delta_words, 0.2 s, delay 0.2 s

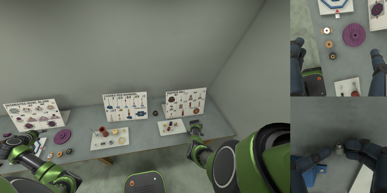R 461 1035 403, -3 100 -1, -91 -4 -41, 25, tips 0 -22 129, 12 20 130, -12 20 131. L -731 768 234, -36 93 10, 8 -8 99, 126, tips 0 75 145, 12 -74 147, -12 -74 147. Base. Camera 1037, 0 77 64, 100 0 0

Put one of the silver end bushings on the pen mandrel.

R down 3 tipaway 0 close 7t500504500i500496500m500496500 L right 0 B500500500
